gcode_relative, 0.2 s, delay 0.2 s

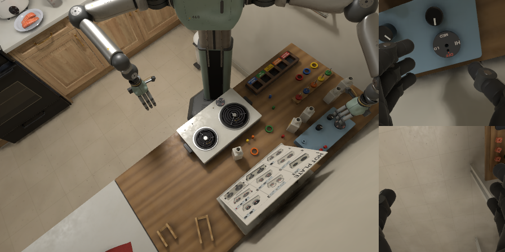R 388 -341 183, 0 0 -100, 78 62 0, 115, tips 0 -67 145, 23 66 147, 0 66 147, -23 66 147. L 412 691 142, -1 0 -100, -41 91 1, 64, tips 0 41 145, 23 -40 147, 0 -40 147, -23 -40 147. Base. Camera 964 122 1204, -38 -17 -91, -13 98 -13

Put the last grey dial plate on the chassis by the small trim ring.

T1 G91 G1 X0.3 Y0.3 Z0.0 A0.0 B0.0 C0.0 S114.9
T2 G91 G1 X0.1 Y1.0 Z-10.7 A0.1 B0.0 C0.4 S63.0
